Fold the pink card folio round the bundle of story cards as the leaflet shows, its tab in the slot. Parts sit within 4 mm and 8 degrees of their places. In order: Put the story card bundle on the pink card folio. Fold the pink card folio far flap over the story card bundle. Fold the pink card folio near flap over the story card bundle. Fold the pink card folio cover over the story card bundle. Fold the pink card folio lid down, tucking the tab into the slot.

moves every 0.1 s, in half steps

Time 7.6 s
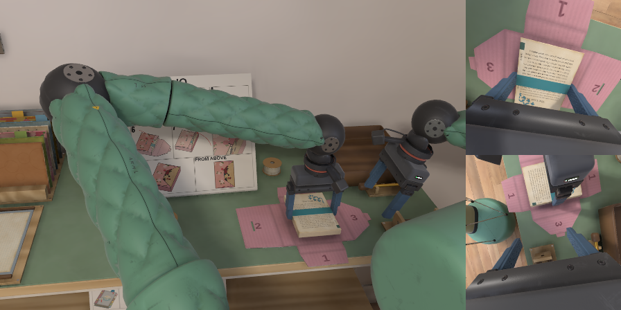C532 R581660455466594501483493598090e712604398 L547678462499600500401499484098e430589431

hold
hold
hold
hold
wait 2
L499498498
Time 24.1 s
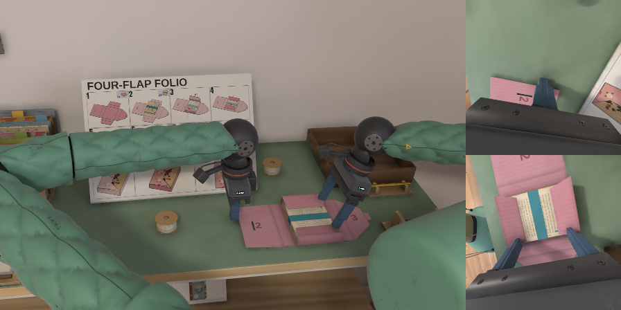C532 R557677465466594495483499599090e691612416 L501681463500600500483500599000e392615402

L501506497
L506502499
L509498500
L506494499
L505488497
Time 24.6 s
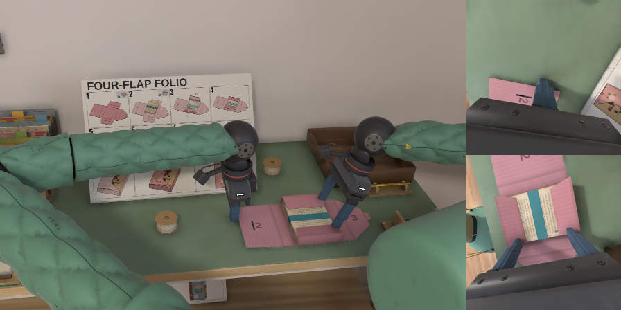C532 R557677465466594495483499599090e691612416 L502682463500600500483500599000e392615403

L506480499
L508472498501500497500
L513458500501500490500e497490495
L519448501503500480500e489492483
L527444504505500472500
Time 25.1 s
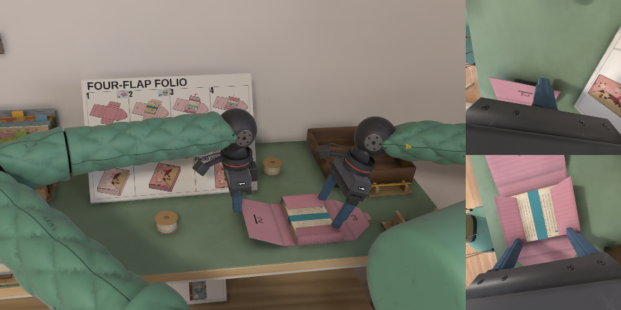C532 R558677465466594495483499599090e691612416 L504674463507600501483500599000e391613400

L534442504507500467500
L544446506508500464500
L551456506507500462500
L560480511506500465500
L570502512507500467500e509512516
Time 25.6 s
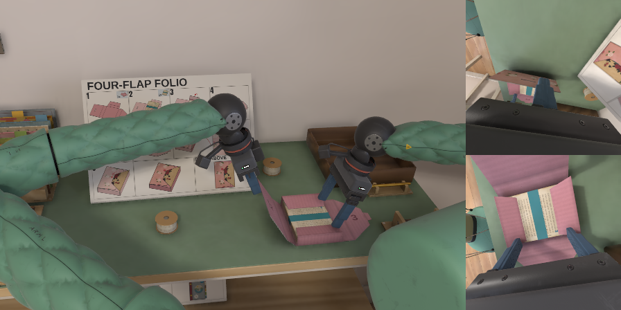C532 R558677465466594495483499599090e691612416 L516663465538592506483500599000e388616396

L575516512506500469500e512510523
L569518510505500475500
L558514507504500482500
L549508506503500489500
L541510505502500495500
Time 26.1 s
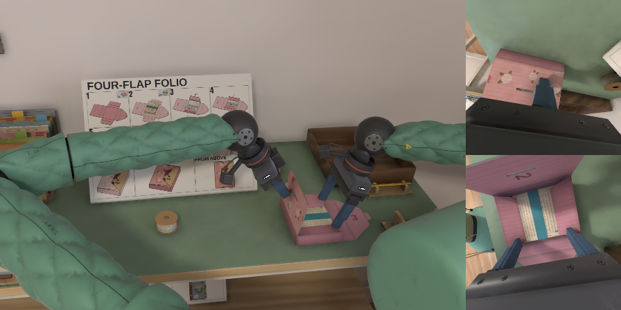C532 R558677465466594495483499599090e691612416 L533667468556582510483500599000e392618403

L534516504
L530522502
L523524501
L516518500
L512510501
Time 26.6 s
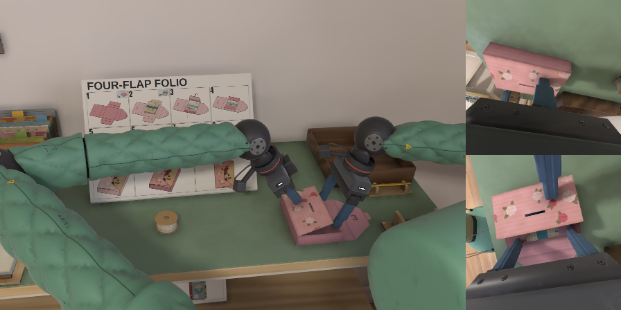C532 R558677465466594495483499599090e691612416 L540673469556582510483500599000e396619409

L507506501
L504504498e507498508
L499502498
L496500497
L496504497
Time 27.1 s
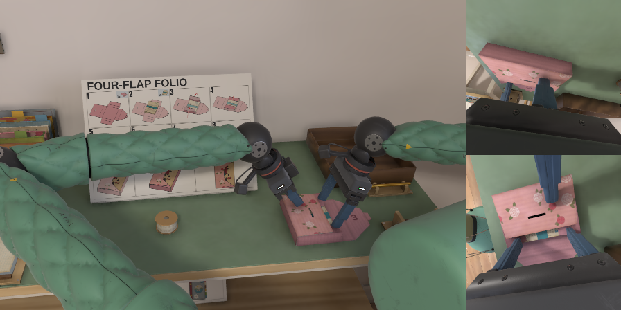C532 R558677465466594495483499599090e691612416 L540674469557582510483500599000e396619409

L499506498
L501506497
hold
hold
R507486496
R511464494
